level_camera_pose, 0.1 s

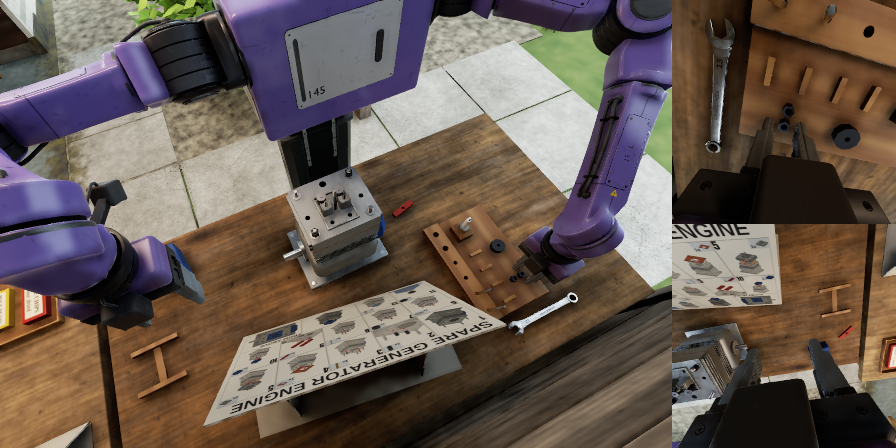R -232 414 103, 0 100 0, -91 0 -42, 60. L 392 706 237, 0 100 -1, -50 0 87, 26. Base. Camera 1539, -3 89 46, 100 4 0
R442603276500600500409500458060 L598676309500600499450500587026 B500500500

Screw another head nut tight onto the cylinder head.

L598679309500600500450500587026
